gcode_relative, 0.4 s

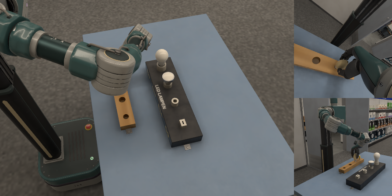R 363 -68 79, 0 1 -100, -98 18 0, 27, tips 15 25 124, 24 67 125, 7 67 125, -9 40 62, -20 39 56. Base. Camera 347 -770 874, 12 58 -81, 97 -23 -2

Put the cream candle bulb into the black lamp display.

G91 G1 X31.6 Y-26.6 Z43.5 A0.0 B0.0 C0.0 S11.9
M100 (thumb) 0.2 1.2 0.1
M100 (middle) -0.3 -1.0 -0.2
M100 (ring) -0.4 -0.2 -2.7
M100 (little) -0.5 0.1 -2.4
